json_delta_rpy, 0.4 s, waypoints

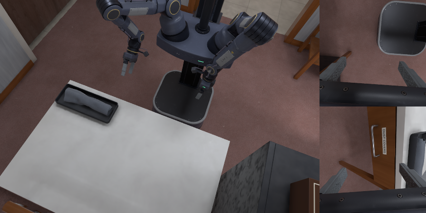R 337 -336 817, 70 -1 -71, 71 -1 70, 110. L 292 111 841, 0 -12 -99, -100 1 0, 110. Base. Camera 1055 96 1940, -45 -13 -88, -36 93 5

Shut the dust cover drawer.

{"done": true}
